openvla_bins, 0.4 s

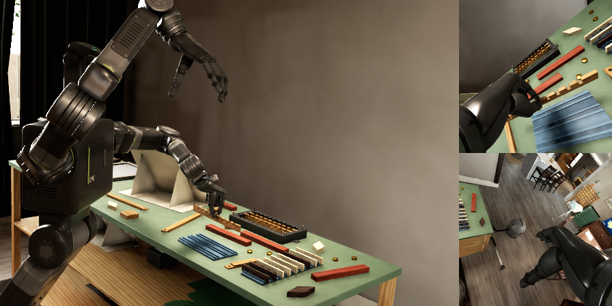R -74 -136 1207, -8 98 19, 98 10 -14, 96, tips 15 -12 123, 21 106 124, 4 106 125, -13 107 122, -28 104 102. L -51 225 1922, -2 97 24, -71 15 -68, 0, tips 15 -39 125, 16 -55 126, 7 -44 69, -10 -40 62, -21 -40 55. Base. Camera 1572, 7 -98 -19

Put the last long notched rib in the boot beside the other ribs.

128 128 128 128 128 128 255 128 128 128 128 128 128 128 128 128 128 128 128 128 128 128 178 122 179 128 126 127 0 128 128 128 128 128 128 128 128 128 128 128 128 128 128 128 128 128 128
